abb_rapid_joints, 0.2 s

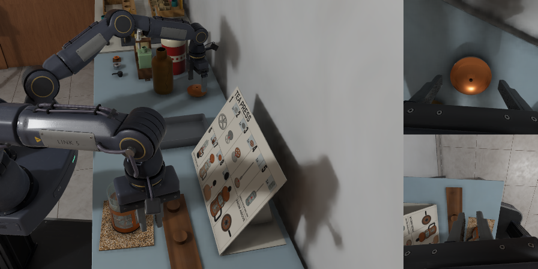R joints 15 31 9 48 -25 97 56, 536 -401 299, 0 0 -100, -92 -39 0, 20. L joints 30 55 -1 42 -17 73 6, 567 535 50, 0 0 -100, 55 -84 0, 103. Torso joints 458. Base. Camera 657 -877 912, -4 78 -63, 100 6 1
T_ROB_R: MoveAbsJ [14.7,31.4,9.0,48.3,-24.9,97.3,56.3], vmax, fine, tool0;
T_ROB_R: g_MoveTo 20.3;
T_ROB_L: MoveAbsJ [30.4,54.7,-0.6,42.1,-17.2,73.3,6.1], vmax, fine, tool0;
T_ROB_L: g_MoveTo 102.6;
Set_torso [457.6];
Set_base [0.0,0.0,0.0];

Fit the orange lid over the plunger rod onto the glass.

T_ROB_L: MoveAbsJ [30.8,56.3,-0.7,42.8,-17.1,70.9,6.2], vmax, fine, tool0;
